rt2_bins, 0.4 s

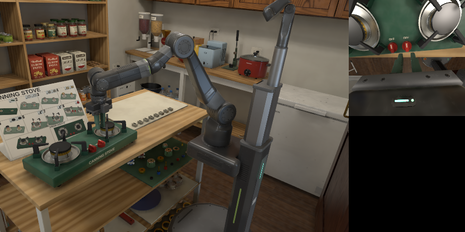R 383 520 170, 0 0 -100, 10 -99 0, 19. Base. Camera -522 1167 732, 55 -72 -42, -78 -63 7

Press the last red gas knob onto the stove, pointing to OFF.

0 128 128 188 128 128 128 68 128 128 128
